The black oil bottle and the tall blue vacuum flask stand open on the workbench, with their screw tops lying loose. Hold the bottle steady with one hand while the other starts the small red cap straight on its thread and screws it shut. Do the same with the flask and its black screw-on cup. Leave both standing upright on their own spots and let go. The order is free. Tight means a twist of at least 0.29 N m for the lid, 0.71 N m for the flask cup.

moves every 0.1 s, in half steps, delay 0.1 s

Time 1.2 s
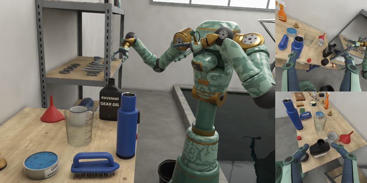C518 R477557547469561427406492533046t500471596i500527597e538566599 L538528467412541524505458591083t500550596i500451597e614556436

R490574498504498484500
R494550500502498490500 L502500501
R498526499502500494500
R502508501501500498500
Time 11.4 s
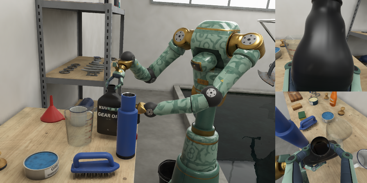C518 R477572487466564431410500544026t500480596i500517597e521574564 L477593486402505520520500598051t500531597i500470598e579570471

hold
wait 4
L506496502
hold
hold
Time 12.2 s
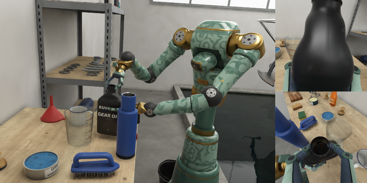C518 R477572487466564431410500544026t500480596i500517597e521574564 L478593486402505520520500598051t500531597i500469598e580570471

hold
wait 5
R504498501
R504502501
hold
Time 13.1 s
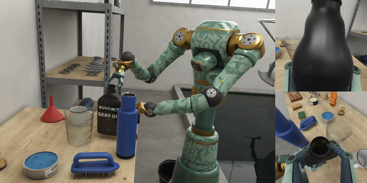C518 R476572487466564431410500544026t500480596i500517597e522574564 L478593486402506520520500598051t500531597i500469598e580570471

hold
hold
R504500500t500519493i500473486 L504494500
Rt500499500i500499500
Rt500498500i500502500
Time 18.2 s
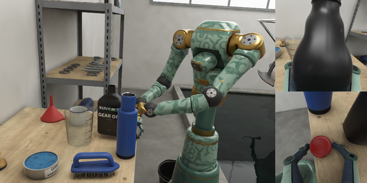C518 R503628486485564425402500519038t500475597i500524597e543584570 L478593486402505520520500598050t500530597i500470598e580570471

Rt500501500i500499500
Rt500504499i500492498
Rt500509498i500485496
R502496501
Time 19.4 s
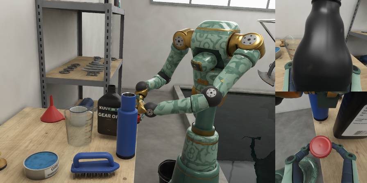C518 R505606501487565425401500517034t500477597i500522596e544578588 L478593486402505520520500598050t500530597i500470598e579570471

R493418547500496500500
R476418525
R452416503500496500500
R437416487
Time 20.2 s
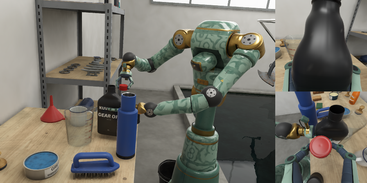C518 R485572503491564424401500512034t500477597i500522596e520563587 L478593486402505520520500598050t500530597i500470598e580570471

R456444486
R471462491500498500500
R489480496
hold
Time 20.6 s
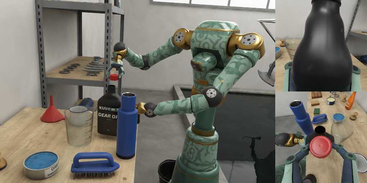C518 R477563501492564424401500511034t500477597i500522596e514559582 L478593486402505520520500598050t500530597i500470598e580570471

hold
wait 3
R504500500
hold
hold
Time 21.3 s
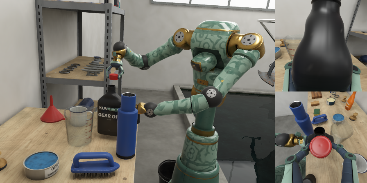C518 R477563501492564424401500511034t500477597i500522596e514559582 L478593486402505520520500598050t500530597i500470598e580570471

hold
R505498493
R504498484
R502498471
R502498460
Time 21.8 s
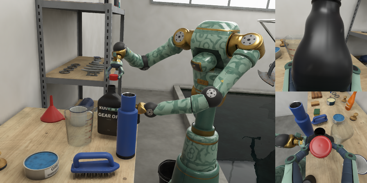C518 R477563499492564424401500511034t500477597i500522596e512560579 L478593486402505520520500598050t500530597i500470598e580570471

R502498454
R503500456
R504504467
R503508480
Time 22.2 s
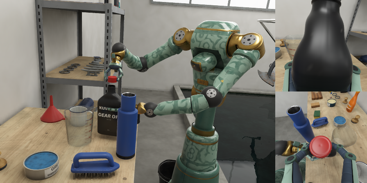C518 R477564489492564424401500511034t500477597i500522596e510561572 L478593486402505520520500598050t500530597i500470598e580570471

R503516491
R505522498
R504522500
R504520500
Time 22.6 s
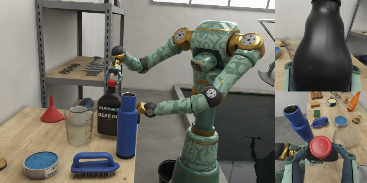C518 R477568487492564424401500511034t500477597i500522596e511563571 L478593486402505520520500598050t500530597i500470598e580570471

R504516500
R504510500501502503500
R504502500502516501500
R506500500500530500500
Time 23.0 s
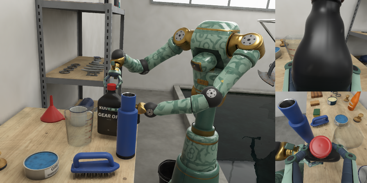C518 R477571487490564424401500513034t500477596i500522596e512564571 L478593486402505520520500598050t500531597i500470598e580570471

R506498500500536500500e515518493
R506498500500538500500
R507498498501538498500
R506500500501538498500
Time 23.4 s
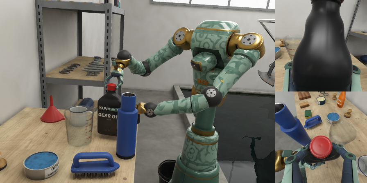C518 R477571487471565429408500538034t500477596i500522596e516568570 L478593486402505520520500598050t500531597i500470598e580570471

R504500500500538500500
R505498498500538500500
R507498498502538501500
R505498498502536501500
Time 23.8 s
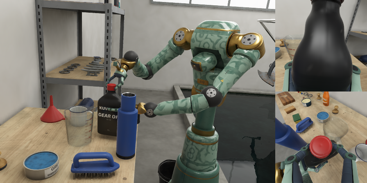C518 R477571487453565440422501562034t500477596i500522596e518571565 L478593486402505520520500598050t500531597i500470598e580570471

R504498500500522500500
hold
hold
hold
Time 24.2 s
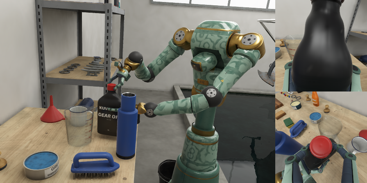C518 R477571487446565447431501572034t500477596i500522596e519572563 L478593486402505520520500598050t500531597i500470598e580570471

Rt500507498i500490498
Rt500502500i500497500
Rt500499500i500501500
Rt500497500i500503500
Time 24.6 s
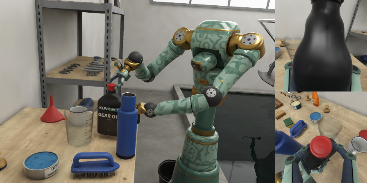C518 R477571487446565447430501572036t500476596i500523597e519572563 L478593486402505520520500598050t500531597i500470598e580570471

Rt500495500i500505500
Rt500493500i500507500
Rt500495500i500505500
hold
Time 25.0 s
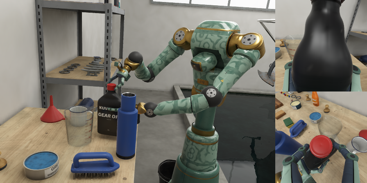C518 R477571487446565447430501572049t500470596i500529597e519572563 L478593486402505520520500598050t500531597i500470598e580570471

R504498500503500499500
R503496499511500489500
R503496499521500478500
R503496499525498473500
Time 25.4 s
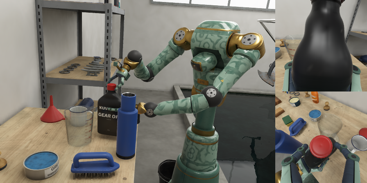C518 R477571487452574452431501572050t500469596i500530597e516570560 L478593486402505520520500598050t500531597i500470598e580570471

R503496497526498471500e461464466
R503494499528500472500e457452473
R500494500527500474500e458446476
R501496498527498474500e462446475
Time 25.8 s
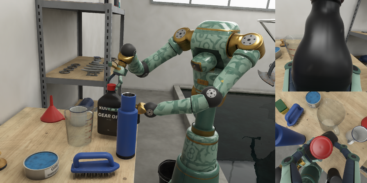C518 R477571487469590468430501572050t500469596i500530597e508561554 L478593486402505520520500598050t500531597i500470598e580570471

R503498499528498472500e467448473
R503496499526500471500e471448468
R501496498525500473500e476450468
R501496498527500474500e482450463
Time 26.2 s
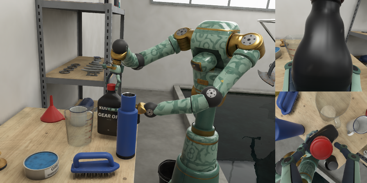C518 R476571487489599487430502571050t500469596i500530597e502550549 L478593486402505520520500598050t500531597i500470598e580570471

R503496499526492476500e484448464
R503496499516456487500e483446483
R504498501506426496500
R503498503500442500500e493478502
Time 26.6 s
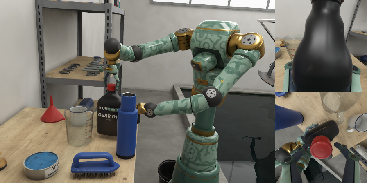C518 R476571487501600499413502549050t500469596i500530597e498541545 L478593486402505520520500598050t500531597i500470598e580570471

hold
hold
Rt500505500i500495500
hold
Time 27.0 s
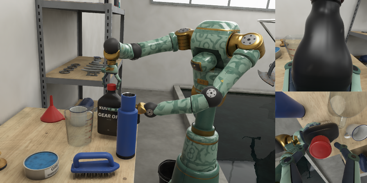C518 R476571487501600499408502540049t500470596i500529597e498539546 L478593486402505520520500598050t500531597i500470598e580570471

Rt500505500i500495500
Rt500505500i500495500
Rt500505500i500495500
Rt500505500i500495500
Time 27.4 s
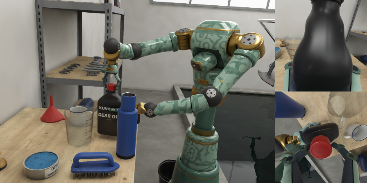C518 R476571487501600499408502540037t500476597i500524597e498540546 L478593486402505520520500598050t500531597i500470598e580570471

Rt500501500i500499500
Rt500514496i500479493
Rt500527488i500463480
Rt500534480i500457467
R504498500500506500500i500458469
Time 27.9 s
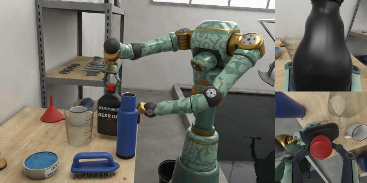C518 R476571487501600499408502540032t500478596i500521596e498540546 L478593486402505520520500598050t500531597i500470598e580570471

R504498500500540500500t500533481i500457468
R504498501500578500500i500457467
R506498502501596498500
R506498502501600498500e498498493
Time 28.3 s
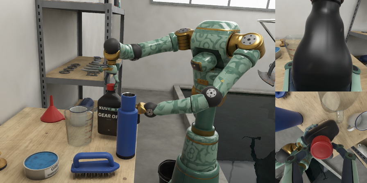C518 R476571487501600498436502577032t500479595i500522596e498541546 L478593486402505520520500598050t500531597i500470598e580570471

R504498500503602499500
R504498500503602499500
R504498500501602498500
R504498501500600500500e500496496
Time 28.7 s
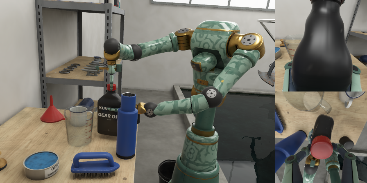C518 R476571487502600499505501600032t500479595i500522596e499541545 L478593486402505520520500598050t500530597i500470598e580570471

R504498501500600500500
R504498501501602498500
R504498500501602498500
R504498500503600499500e498494493
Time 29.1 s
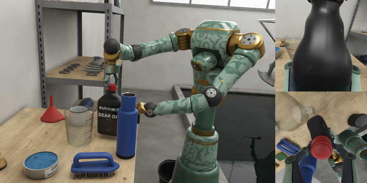C518 R476572487501600498571500570032t500479595i500522596e499542545 L478593486402505520520500598050t500530596i500470598e580570471

R504498500503600499500 Lt500466489i500546474
R504498501500602500500
R504500500500602500500
R504498500501602498500e500494496
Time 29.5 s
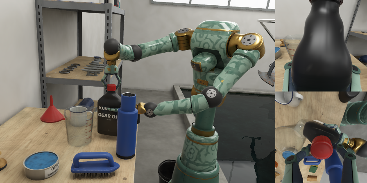C518 R476572487501600499600499504032t500479595i500522596e499542545 L478593486402505520520500598050t500530597i500470598e580570471

R504498500501602498500
R504498501500600500500
R504500501503600499500
R504498500503594499500e500494496
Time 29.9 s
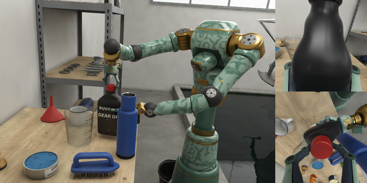C518 R476572487501600499577498436032t500479595i500522596e499542545 L478593486402505520520500598050t500530597i500470598e580570471

R504498500500560500500
R504498501500524500500
hold
hold
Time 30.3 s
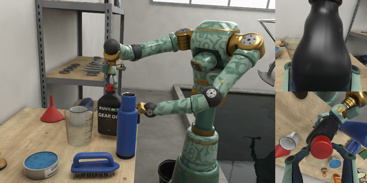C518 R476572487502600499557498418032t500479595i500522596e498541546 L478593486402505520520500598050t500530597i500470598e580570471

R504498500500514500500
R504498500500528500500
R504498500500534500500
R504498500500532500500
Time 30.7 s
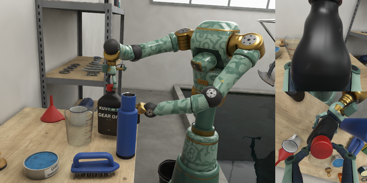C518 R476572487502600498543498410032t500479595i500522596e499541546 L478593486402505520520500598050t500530597i500470598e580570471

R504498501500522500500
hold
hold
hold
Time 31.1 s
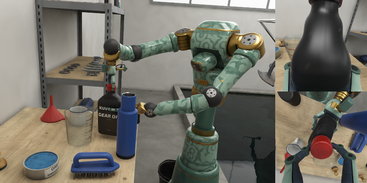C518 R476572487502600498535498407032t500479595i500522596e499542546 L478593486402506521521499598050t500530597i500470598e580570470

R504498500502512501500
R504498500502522501500
R504498500500518500500
hold
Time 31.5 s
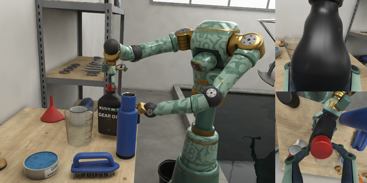C518 R476572487502600499527498404032t500479595i500522596e499542545 L478593486402506521521499598049t500531597i500470598e580570470

hold
Rt500526488i500463479
Rt500510498i500485497
Rt500499500i500501500
Rt500497500i500503500
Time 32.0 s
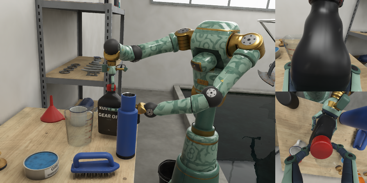C518 R476572487502600499527498404034t500478596i500522596e499542545 L478593486402506521521500598049t500530597i500470598e580570470

Rt500496500i500505500
Rt500491500i500509500
Ri500507500
hold
